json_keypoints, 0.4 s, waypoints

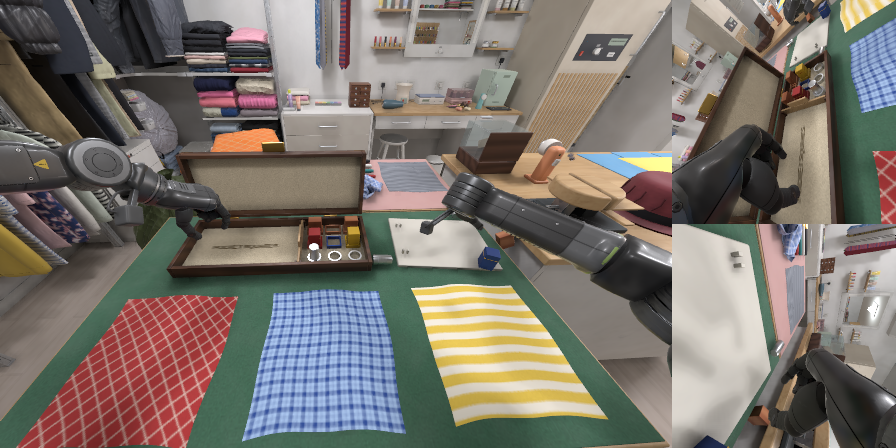R 630 -407 885, 0 -73 -68, 100 4 -5, 23, tips 15 20 124, 15 74 126, 7 43 74, -10 40 66, -21 39 60. L 569 258 927, 15 10 -98, -57 82 -1, 26, tips 15 -19 124, 15 -75 125, 6 -43 74, -10 -40 66, -21 -39 59. Base. Head -3 30. Camera 171 -5 1268, 77 -4 -64, -5 -100 1
{"right": {"points": [630.4, -319.4, 966.2, 608.2, -408.2, 885.6, 651.6, -406.4, 883.4], "thumb": [14.8, 19.8, 124.5], "index": [15.2, 73.5, 125.8], "middle": [6.5, 43.1, 73.9], "ring": [-9.5, 40.2, 65.7], "little": [-21.3, 39.1, 59.7]}, "left": {"points": [551.5, 246.9, 1045.0, 556.0, 277.2, 926.7, 582.2, 239.8, 927.0], "thumb": [14.6, -18.5, 124.3], "index": [15.1, -75.0, 125.4], "middle": [6.2, -43.5, 74.4], "ring": [-10.2, -40.1, 66.3], "little": [-21.4, -39.2, 59.5]}, "base": [0.0, 0.0, 0.000], "head": [-0.051, 0.524]}

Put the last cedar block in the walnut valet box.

{"right": {"points": [630.2, -392.0, 913.9, 608.3, -489.4, 843.9, 651.7, -488.2, 842.2], "thumb": [15.0, 20.3, 124.5], "index": [15.2, 72.7, 125.7], "middle": [6.5, 43.1, 74.0], "ring": [-9.5, 40.3, 65.3], "little": [-21.2, 39.1, 59.1]}, "left": {"points": [551.4, 246.7, 1045.5, 556.0, 276.9, 927.3, 582.1, 239.6, 927.5], "thumb": [14.8, -18.9, 124.3], "index": [15.1, -74.6, 125.4], "middle": [6.1, -43.4, 74.4], "ring": [-10.4, -40.7, 66.4], "little": [-21.1, -39.2, 59.5]}, "base": [-0.1, -0.1, 0.000]}
